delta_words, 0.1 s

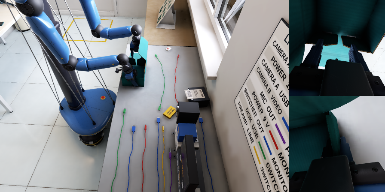R -53 951 950, 35 94 0, -9 3 -100, 18. L -47 892 1175, 0 100 0, -100 0 9, 63. Base. Camera 1720, 1 75 66, 100 -1 0

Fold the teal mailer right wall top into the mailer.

R right 1 near 4 tipnear 1 close 9 L left 2 down 10 away 2 tipaway 0 open 1 B500500500
